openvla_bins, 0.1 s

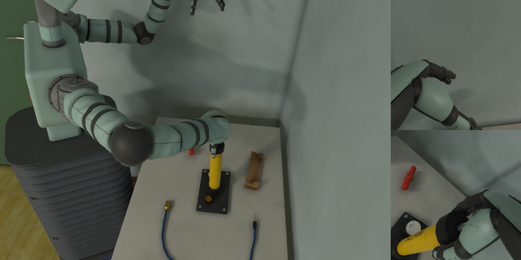R 70 57 1138, 0 74 67, 31 -64 70, 57, tips 13 4 104, 18 74 105, 3 74 105. L 39 -398 1145, 16 97 -17, -98 17 7, 81, tips 13 10 103, 18 -89 104, 3 -90 105. Base. Camera 1799, 0 -73 -69

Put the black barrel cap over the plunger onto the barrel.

129 126 125 123 113 113 181 128 128 128 128 128 128 128 128 128 128 129 127 128 128 128 255 128 128 128 128 128 128 128 128 128 128 128 128
